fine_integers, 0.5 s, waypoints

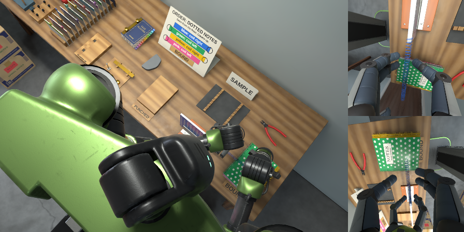R 380 -141 225, 0 0 -100, -100 2 0, 39, tips 0 -28 145, 12 27 147, -12 27 147. L 379 -17 174, -20 1 -98, 98 -2 -20, 25, tips 0 22 145, 12 -21 146, -12 -21 146. Base. Camera 33 -53 1336, 26 23 -94, 65 -76 -1
37957,-14066,22501,-21944,22424,-23,3860,0,-2847,14537,1152,2728,14683,-1151,2719,14684,37874,-1688,17368,-21283,-20930,2084,2536,0,2174,14483,1151,-2086,14636,-1152,-2057,14634,0,0,0

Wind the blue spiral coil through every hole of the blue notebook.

37959,-14039,22817,-21965,22442,-11,3659,0,-2747,14537,1152,2627,14682,-1151,2616,14684,36000,-1500,17636,-25105,-24592,-9154,2544,0,2124,14475,1151,-2030,14627,-1151,-2068,14629,-7,7,-1
